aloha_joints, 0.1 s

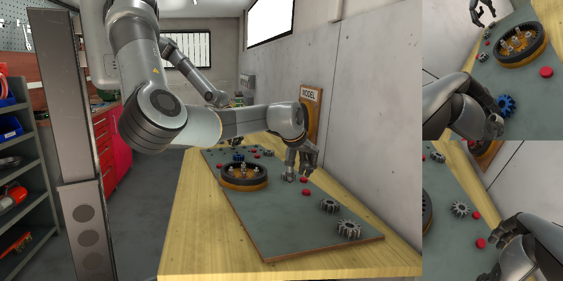R joints -10 50 -17 114 34 -49 15, 489 -321 957, 0 0 -100, 97 26 0, 53, tips 17 12 124, 27 82 125, 6 82 125, -13 40 66. L joints 67 59 -102 104 87 -16 -21, 504 113 932, 1 0 -100, -30 95 -1, 10, tips 16 -30 123, 24 -57 125, 6 -57 124, -13 -40 59. Torso joints 842. Base. Camera -20 -846 1278, 38 88 -29, 92 -40 -2
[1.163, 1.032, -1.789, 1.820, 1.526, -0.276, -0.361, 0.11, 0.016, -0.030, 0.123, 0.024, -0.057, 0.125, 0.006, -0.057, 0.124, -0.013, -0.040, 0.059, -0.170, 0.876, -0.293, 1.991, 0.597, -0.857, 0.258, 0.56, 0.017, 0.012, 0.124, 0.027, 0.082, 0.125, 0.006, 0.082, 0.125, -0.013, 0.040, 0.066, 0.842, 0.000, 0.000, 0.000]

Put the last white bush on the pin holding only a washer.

[1.197, 0.952, -1.778, 1.833, 1.579, -0.332, -0.457, 0.00, 0.018, -0.046, 0.118, 0.023, -0.049, 0.123, 0.006, -0.050, 0.121, -0.013, -0.041, 0.058, -0.169, 0.877, -0.293, 1.991, 0.598, -0.858, 0.258, 0.56, 0.017, 0.012, 0.124, 0.026, 0.082, 0.125, 0.006, 0.082, 0.125, -0.013, 0.040, 0.066, 0.842, 0.000, 0.000, 0.000]
